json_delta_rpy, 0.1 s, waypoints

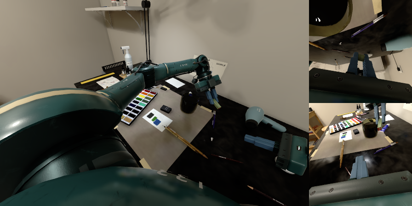R 483 -42 119, 3 92 -40, 100 -2 4, 0. L 592 137 130, -11 -67 -74, 85 -45 28, 14. Base. Head 46 41. Camera 88 60 475, 52 54 -66, 72 -70 0

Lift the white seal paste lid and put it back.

{"right": {"position": {"x": -0.8, "y": -0.3, "z": -0.5}}, "left": {"position": {"x": 0.0, "y": 0.1, "z": 0.0}, "grip": 0.00}, "base": {"forward": 0.2, "left": -0.2, "turn_left": 0.0}, "head": {"pan": -0.5, "tilt": 0.0}}
